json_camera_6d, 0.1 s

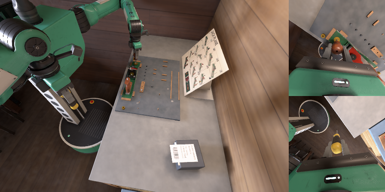R -263 1 457, -4 58 81, 78 53 -33, 28. L -63 -296 976, -4 59 81, 37 76 -54, 35. Base. Camera 716, 4 -59 -81
{"right": {"position": [-0.263, 0.001, 0.457], "rotation": [0.620, -0.623, 0.477, 0.783, 0.525, -0.333], "gripper": 0.028}, "left": {"position": [-0.063, -0.296, 0.976], "rotation": [0.929, -0.275, 0.247, 0.367, 0.758, -0.539], "gripper": 0.035}, "base": [0.000, 0.000, 0.000]}

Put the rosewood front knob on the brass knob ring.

{"right": {"position": [-0.263, 0.001, 0.457], "rotation": [0.620, -0.623, 0.476, 0.783, 0.526, -0.332], "gripper": 0.000}, "left": {"position": [-0.063, -0.285, 0.990], "rotation": [0.929, -0.275, 0.248, 0.368, 0.758, -0.539], "gripper": 0.025}, "base": [0.000, 0.000, 0.000]}
